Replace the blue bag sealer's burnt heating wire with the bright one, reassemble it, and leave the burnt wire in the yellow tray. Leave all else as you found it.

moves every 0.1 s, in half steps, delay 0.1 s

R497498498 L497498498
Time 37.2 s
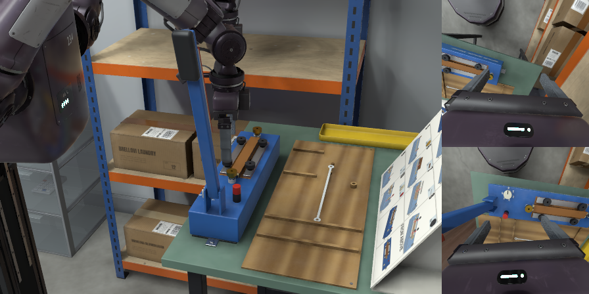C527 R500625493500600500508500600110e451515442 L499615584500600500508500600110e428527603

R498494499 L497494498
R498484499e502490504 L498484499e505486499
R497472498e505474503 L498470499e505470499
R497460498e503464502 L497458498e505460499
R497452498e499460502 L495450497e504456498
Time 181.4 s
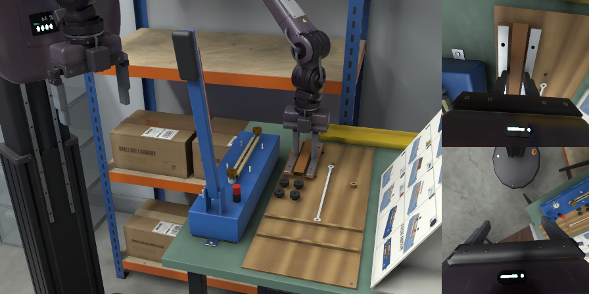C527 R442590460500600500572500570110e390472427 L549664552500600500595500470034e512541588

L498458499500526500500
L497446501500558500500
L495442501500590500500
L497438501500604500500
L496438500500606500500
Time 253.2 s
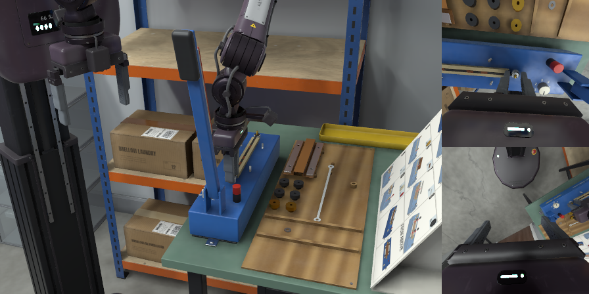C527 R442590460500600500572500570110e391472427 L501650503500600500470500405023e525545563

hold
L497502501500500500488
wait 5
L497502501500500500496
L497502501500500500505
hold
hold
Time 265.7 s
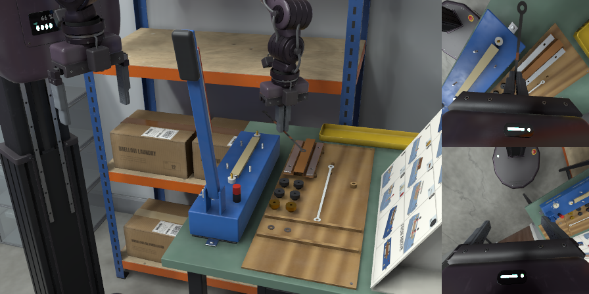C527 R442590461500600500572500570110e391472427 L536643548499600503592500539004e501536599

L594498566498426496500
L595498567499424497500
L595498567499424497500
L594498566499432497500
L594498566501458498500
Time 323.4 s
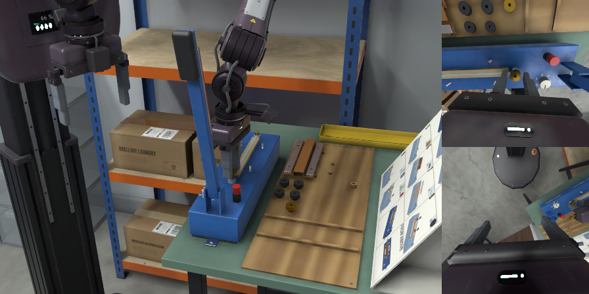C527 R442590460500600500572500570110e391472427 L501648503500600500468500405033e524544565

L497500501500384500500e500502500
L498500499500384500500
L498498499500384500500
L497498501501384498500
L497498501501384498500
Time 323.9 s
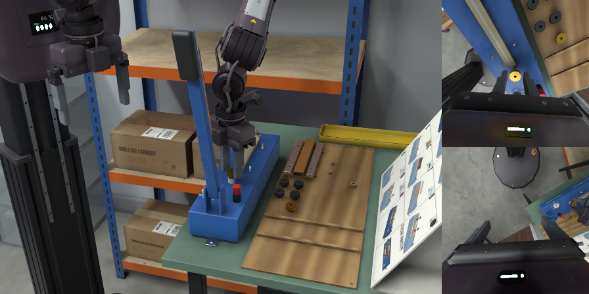C527 R442590460500600500572500570110e391472427 L501648503499600500571500430033e524546566

L496498500500384500500e501500498
L497498501500384500500
L498498499500384500500
L497500501500382500480
L497500501500384500500
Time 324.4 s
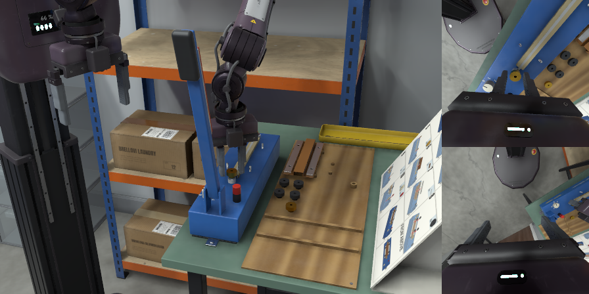C527 R442590460500600500572500570110e391472427 L501648503500600500594500534033e523547566

L497498501500394500500
L498498499500434500500
L496498500500476500500
hold
hold
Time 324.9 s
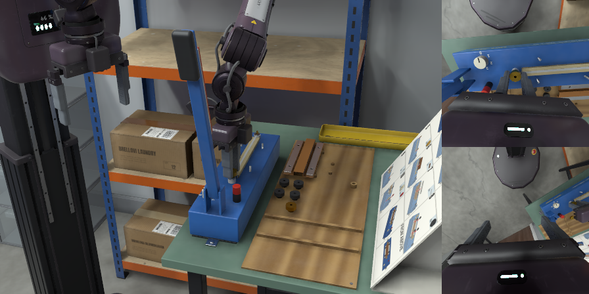C527 R442590460500600500572500570110e391472427 L501648503500600500545500589024e523549567

hold
hold
L498498499500552500500e506490494
L498498499500600500500
L498498499500612500500
L498498499500612500500
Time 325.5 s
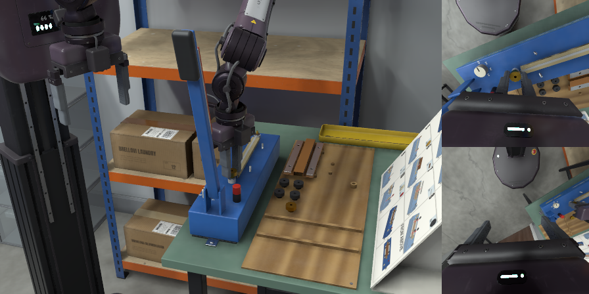C527 R442590461500600500572500570110e391472427 L501648503500600500575500566024e523548566

L498498499500610500500
L498498499500610500500e504492493
L497498501500610500500
L497498501500610500500
L496498500500610500500
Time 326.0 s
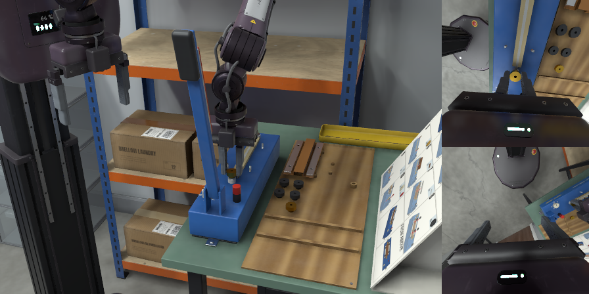C527 R442590460500600500572500570110e391472427 L501648503500600501594500466024e524546565

L496498500500610500500e505490496
L496498500499610502500
L496498500500610500500
L496498500500610500500
L496498500500610500500
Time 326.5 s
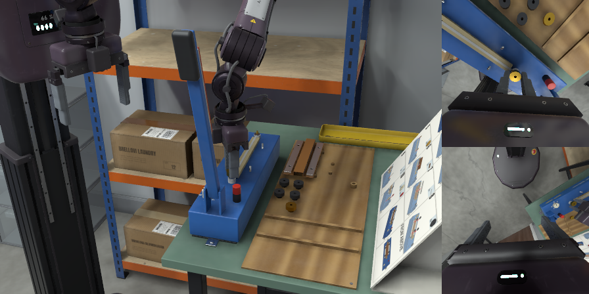C527 R442590460500600500572500570110e391472427 L501648503500600500516500401024e524545565

L496498500500610500500e504490493
L496498500500610500500
L497498501500612500500
L497498501500612500500
L497498501500610500500
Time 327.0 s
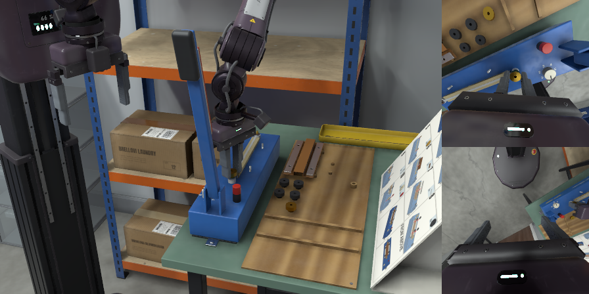C527 R442590460500600500572500570110e391472427 L501648503500600500421500439024e525543564

L497498501500610500500e502492489
L497498501500612500500
L497498501500606500500
L497498501500582500500
L497498501500556500500
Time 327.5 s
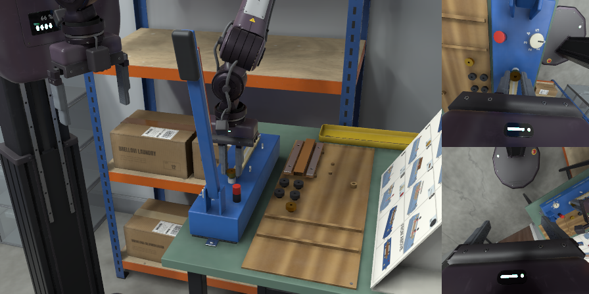C527 R442590460500600500572500570110e391472427 L501648503500600500407500538022e525542563

L497498501500530500500
hold
hold
L496498500500502500510
hold
hold
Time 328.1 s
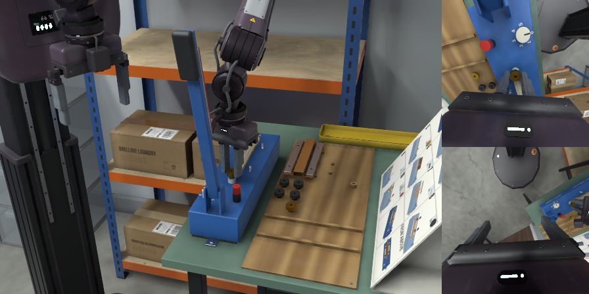C527 R442590460500600500572500570110e391472427 L501648503500600500420500560023e525542563

hold
hold
hold
hold
hold
L503476499501488498500
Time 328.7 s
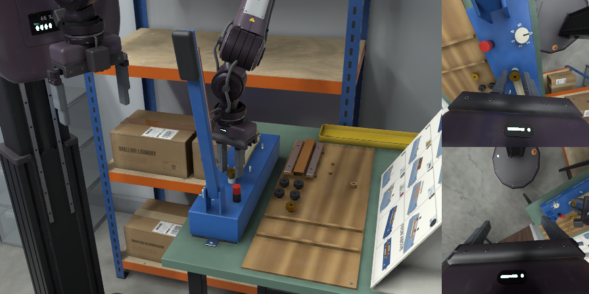C527 R442590460500600500572500570110e391472427 L501648503499600500420500560033e525542563

L509456496501470498500e500480507
L541464489500438500500e499480509
L575480479500406500500
L596492475500392500500
L601498473500390500500
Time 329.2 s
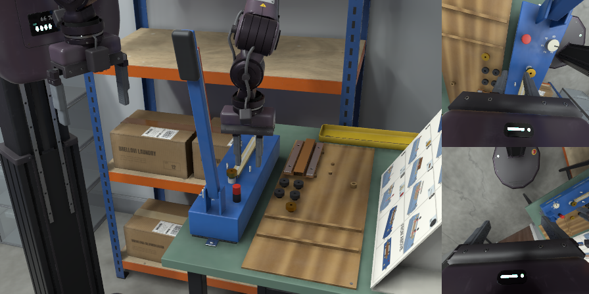C527 R442590461500600500572500570110e391472427 L513641500500600500400500507033e525539565

L589514478500390500500
L571532481501390498500e509512468
L545556487501392498500e509522461
L520574493501400498500
L505568499499428497500
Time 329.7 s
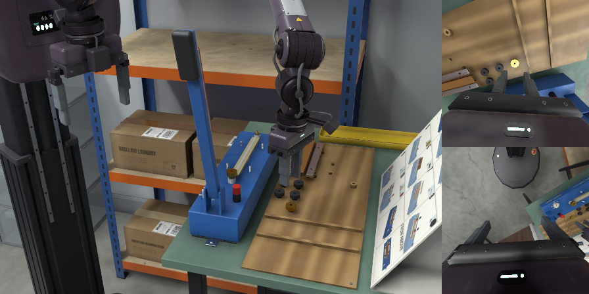C527 R442590460500600500572500570110e391472427 L533651495499600501444500417033e526542558

L499550502499460497500
L496524502498482499500
L497506501
hold
hold
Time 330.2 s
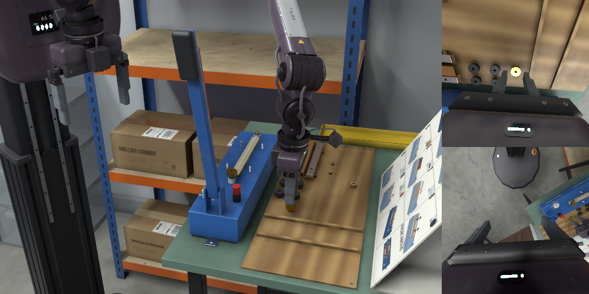C527 R442590461500600500572500570110e391472427 L534660495500600500470500405033e526548555

L497510498
L497524498
L497526501
L499520502
hold
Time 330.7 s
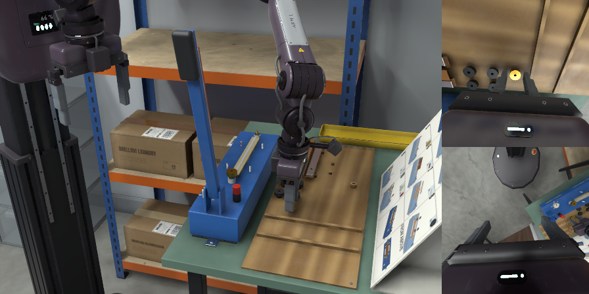C527 R442590460500600500572500570110e391472427 L534665495500600500469500405033e526550553

L497500501
L497498501500500500479
hold
hold
hold
hold
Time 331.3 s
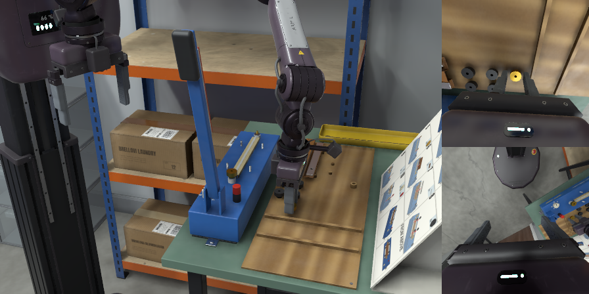C527 R442590460500600500572500570110e391472427 L534666495500600500469500405030e526550553

hold
hold
hold
L498478499501498498500
L498454499501490498500
L498434499500454500500
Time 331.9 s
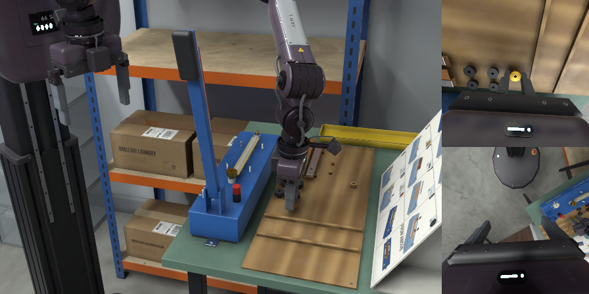C527 R442590460500600500572500570110e391472427 L534663494500600500471500404023e526550554

L496424502500418500500e498476527
L495422509500400500500e497478526
L493430517502396501500e494484531
L490448533502394501500e490486538
L485464549500392500500
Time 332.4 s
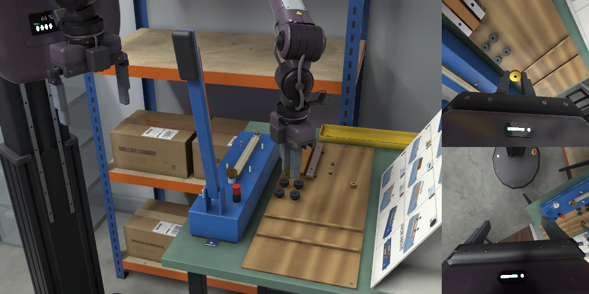C527 R442590460500600500572500570110e391472427 L533643497500600500551500414023e525544563

L481480565500392500500
L478492577500394500500
L477498584500394500500
L477500584500394500500
L477498584500394500500
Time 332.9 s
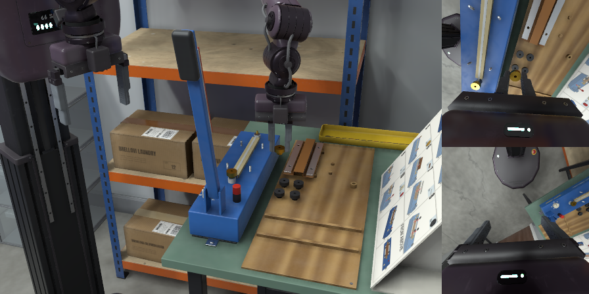C527 R442590461500600500572500570110e391472427 L528640518500600500600500501023e517540581

L476498581500394500500
L475498583499394502500e444480560
L477498584499394502500e438482559
L477498584500394500500e435484552
L478498582500394500500
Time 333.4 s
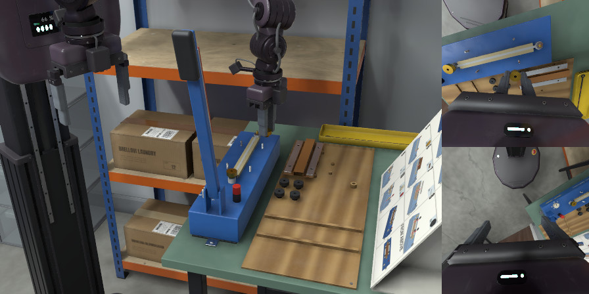C527 R442590460500600500572500570110e390472427 L523640541500600500551500586023e501534599

L477502579500394500500
L480508570500402500500
L487516543500428500500e471500513
L493522517500458500500
L498516503501480498500
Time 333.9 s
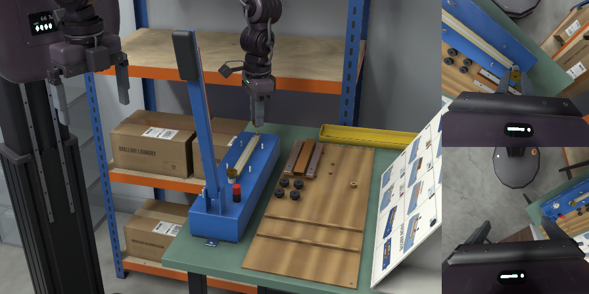C527 R442590461500600500572500570110e391472427 L518643558500600499469500595023e485530609

hold
hold
L496498500500500500500
hold
L497498501
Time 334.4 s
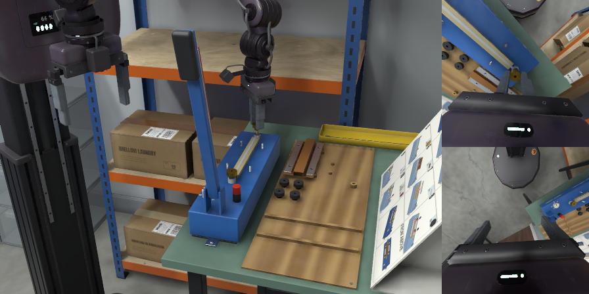C527 R442590460500600500572500570110e390472427 L518645558500600500463500593023e486531608

hold
L500500500
hold
L498502499
L496504500
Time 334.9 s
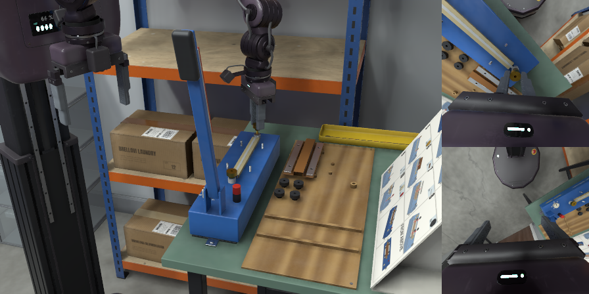C527 R442590460500600500572500570110e390472427 L519645558500600500463500593023e486531608

L496506500
L497506501
L498506499
L498506499
hold
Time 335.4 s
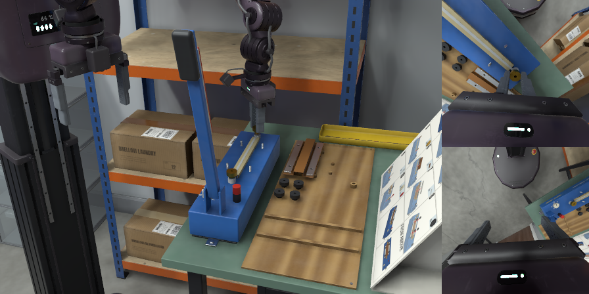C527 R442590460500600500572500570110e390472427 L518647558500600500464500593023e487531608

hold
L497502501500550500500
L497502501500600500500
L497500501500614500500e506496497
L497500501500616500500
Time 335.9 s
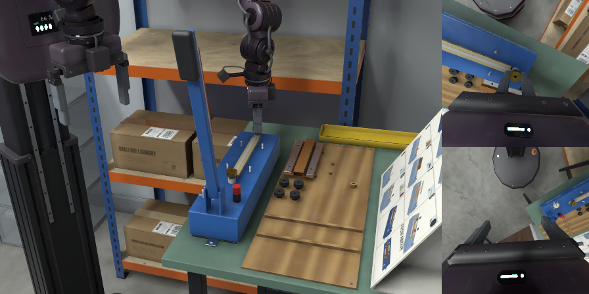C527 R442590460500600500572500570110e391472427 L518647558500600500511500599022e488530607

L497500501500616500500
L497500501500616500500
L497500501500616500500e507494495
L497500501500616500500
L499500502500618500500
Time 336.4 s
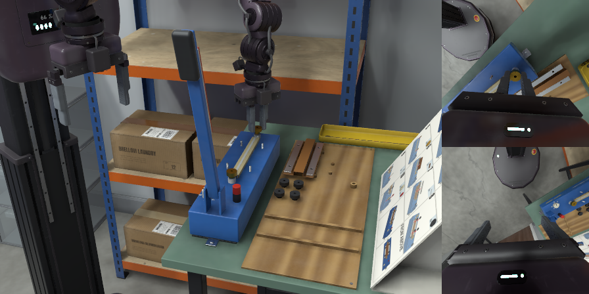C527 R442590460500600500572500570110e391472427 L518647558500600500594500533022e490528606

L499500502500618500500e507498495
L499500502501616498500
L499500502501616498500
L499500502500614500500
L499500502500616500500e504496498
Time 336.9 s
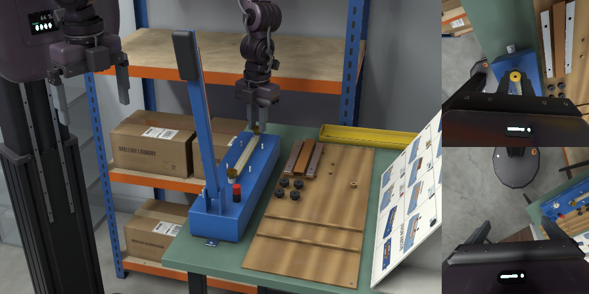C527 R442590460500600500572500570110e391472427 L518647558500600500571500429022e492526605

L499500502500616500500
L499500502500616500500
L500500500500616500500
L500500500500614500500e507498495
L500500500498614499500
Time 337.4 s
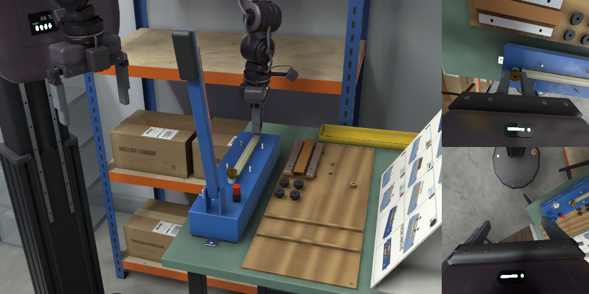C527 R442590460500600500572500570110e391472427 L518647558499600500467500406022e494524603

L500500500498616499500
L500500500498616499500e505498496
L500500500500616500500
L500500500500616500500
L498500499498612499511
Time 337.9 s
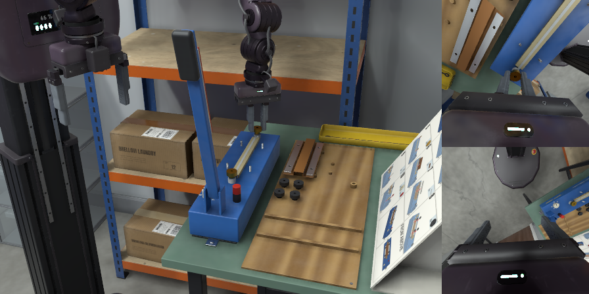C527 R442590460500600500572500570110e391472427 L518647558500600500401500488022e495522602

L498500499498594499500e501500498
L498500499500564500500
L497500501500510500500
L497500501500458500500
L497498501500418500500
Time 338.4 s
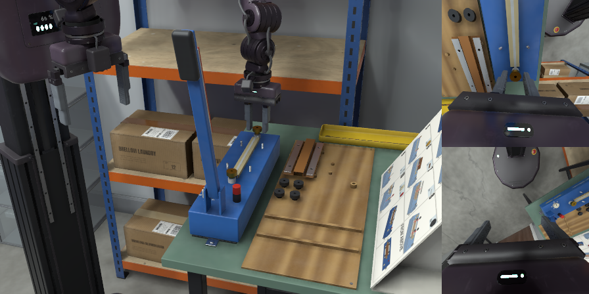C527 R442590461500600500572500570110e391472427 L518648558500600500407500538033e495521601

L497498498500394500500
L498498499501384498500e497510505
L497498501501382498500
L497498501500384500500
L497498501500384500500e495510504
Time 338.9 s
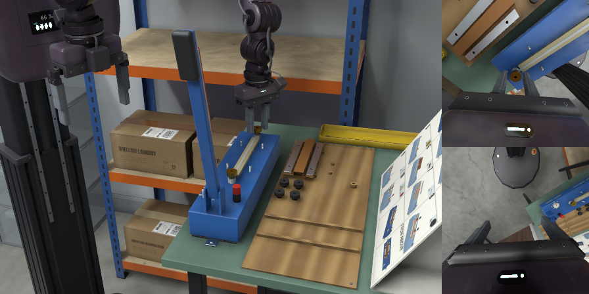C527 R442590460500600500572500570110e391472427 L518648558500600500420500439033e494523602

L497498501501384498500
L496498500500384500500
L496498500500384500500
L497498501501386498500e494510506
L498498499501384498500
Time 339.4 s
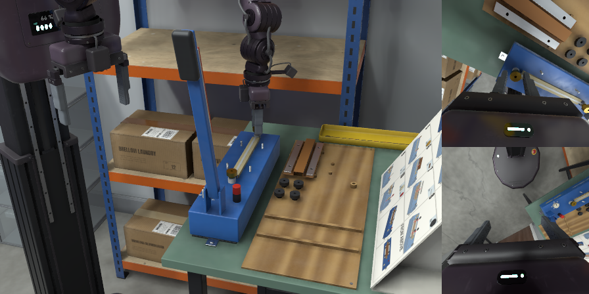C527 R442590460500600500572500570110e391472427 L518648558500600500520500402033e493524603

L498498499500384500500
L497498501500384500500e495510504
L497498501500384500500
L497498501500384500500
L497498501500384500500
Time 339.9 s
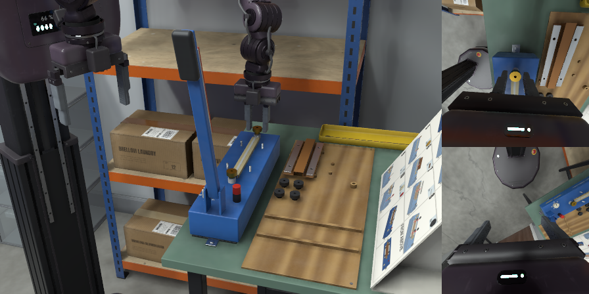C527 R442590460500600500572500570110e391472427 L518647558500600500597500475033e491526605

L497498501500384500500e492512507
L497498501500384500500
L498498499501384498500
L498498499500384500500
L497498498500384500500e495512504
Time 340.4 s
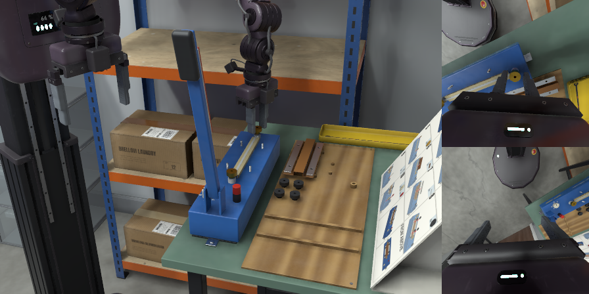C527 R442590461500600500572500570110e391472427 L518647558500600500564500577033e489528606

L497498501500384500480
L497498501500384500500
L497498501500392500500e493512505
L498498499500434500500
L497498501500478500500
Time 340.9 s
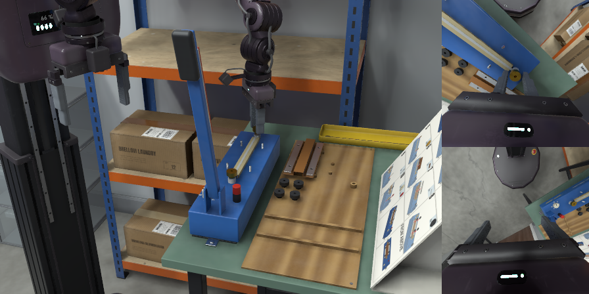C527 R442590461500600500572500570110e391472427 L518647558500600500466500594024e488531607

hold
hold
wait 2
L496500500500550500500
L496500500500600500500
L497500501500616500500
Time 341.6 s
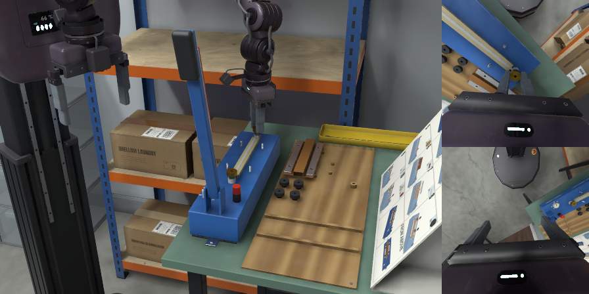C527 R442590460500600500572500570110e391472427 L518647558500600500477500597022e488531607

L497500501500616500500e506492497
L497500501500616500500
L497500501500618500500
L497500501500616500500e507496495
L497500501500616500500
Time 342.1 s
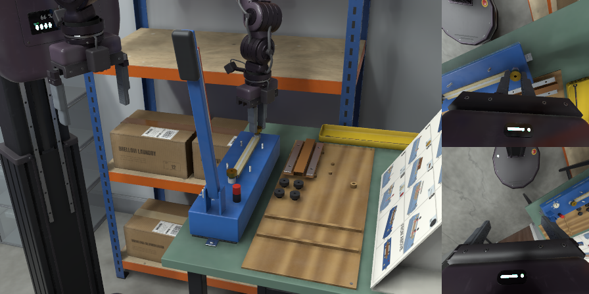C527 R442590460500600500572500570110e391472427 L518647558500600500578500563022e490528606

L497500501500616500500
L497500501500616500500e507496495
L497500501500616500500
L497500501500616500500
L497500501500616500500e504498498
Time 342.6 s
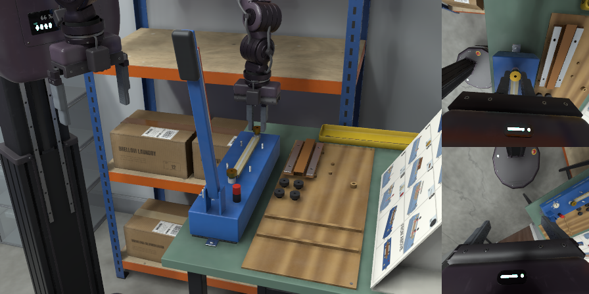C527 R442590460500600500572500570110e391472427 L518647558500600500590500457022e491526605

L497500501500616500500
L497500501500616500500
L497500501500616500500
L497500501500616500500
L497500501500616500500e504498498
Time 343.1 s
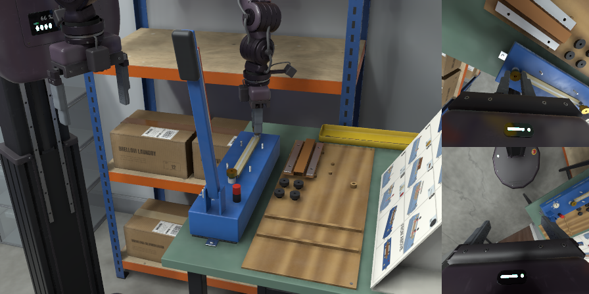C527 R442590460500600500572500570110e391472427 L518647558500600500501500400022e493524604

L497500501500616500500
L497500501500616500500
L497500501500616500500
L498500499500616500500e507498495
L498500499500616500500
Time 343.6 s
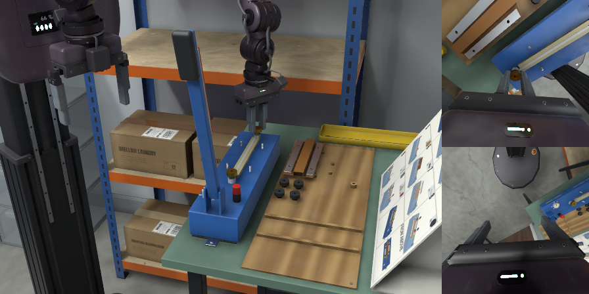C527 R442590460500600500572500570110e391472427 L518647558500600500410500456022e494522602

L498500499500612500511
L497500501500594500500
L497500501500566500500e499502502
L497500501500510500500
L497498501500456500500
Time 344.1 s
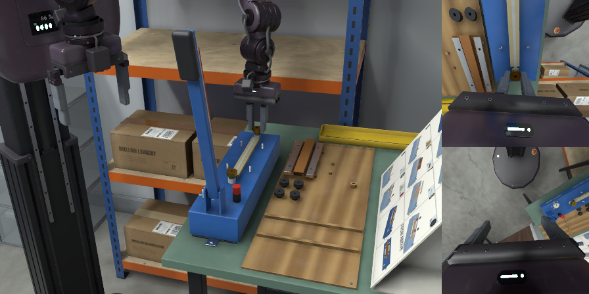C527 R442590460500600500572500570110e391472427 L518647558500600500411500545022e495521601

L498498499500418500500
L498498499500394500500
L497498498500386500500
L496498500500384500500e494510506
L497498501501384498500
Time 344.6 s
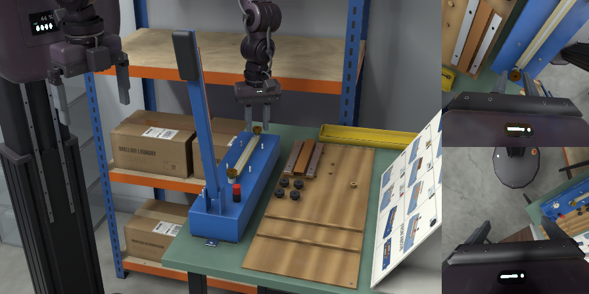C527 R442590460500600500572500570110e391472427 L518647558500600500405500470033e495522602

L499498502501384498500
L497500501500384500500
L498500499500384500500e493512508
L497498498500382500500
L497498501500382500500
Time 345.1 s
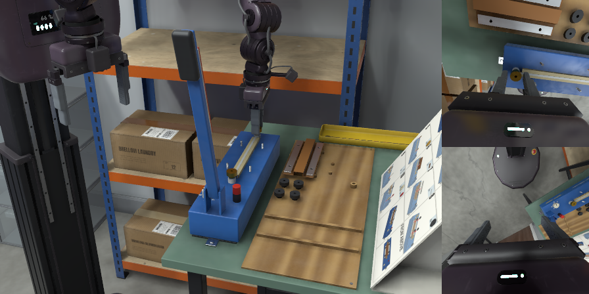C527 R442590460500600500572500570110e391472427 L518648558500600500486500401033e493524604

L497498501500384500500
L497498501501384498500
L497498501501384498500e495512504
L498498499500384500500
L497498501500384500500
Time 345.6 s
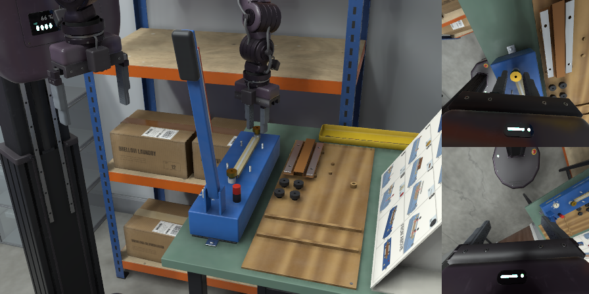C527 R442590460500600500572500570110e391472427 L518647558500600500583500445033e491526605

L497498501500384500500e495510504
L497498501500384500500
L497498501500384500500
L498498499500386500500e495510504
L498498499500384500500
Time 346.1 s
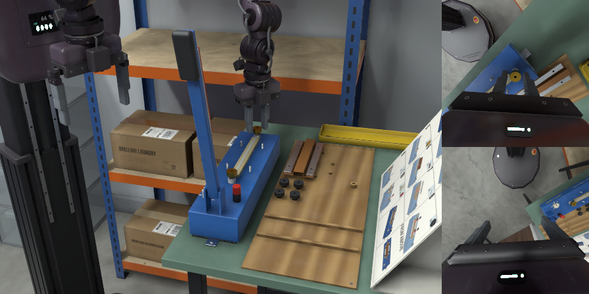C527 R442590461500600500572500570110e391472427 L518647558500600500586500551033e490528606

L497500501500384500500
L497500501500384500480e495510504
L496498500500384500500
L498498499500392500500
L497498501500434500500
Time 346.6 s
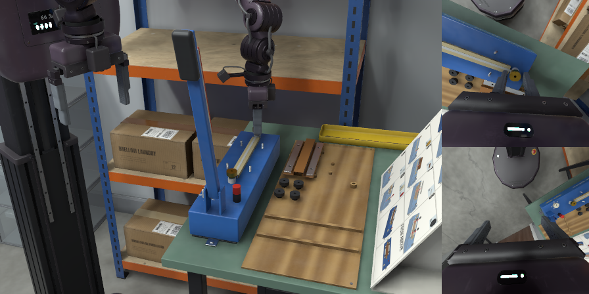C527 R442590460500600500572500570110e391472427 L518647558500600500491500600028e488530607

L497498501
hold
hold
hold
hold
L497498501500550500500e500502500
